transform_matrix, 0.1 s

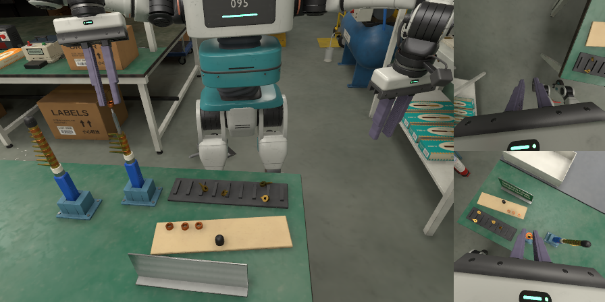R 469 -299 312, 40 8 -91, 20 -98 0, 19. L 457 323 177, -10 -3 -99, 21 -98 0, 26. Base. Camera 1028 -31 590, -79 -3 -62, 1 100 -6
right matrix: 0.896 0.198 0.397 0.469 0.181 -0.980 0.079 -0.299 0.405 0.001 -0.915 0.312; gripper: 0.019
left matrix: 0.972 0.210 -0.103 0.457 0.208 -0.978 -0.026 0.323 -0.107 0.004 -0.994 0.177; gripper: 0.026
base: 0.000 0.000 0.000

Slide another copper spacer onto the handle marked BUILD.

right matrix: 0.899 0.196 0.391 0.467 0.180 -0.981 0.078 -0.303 0.398 0.000 -0.917 0.311; gripper: 0.017
left matrix: 0.972 0.209 -0.103 0.457 0.208 -0.978 -0.025 0.324 -0.106 0.003 -0.994 0.177
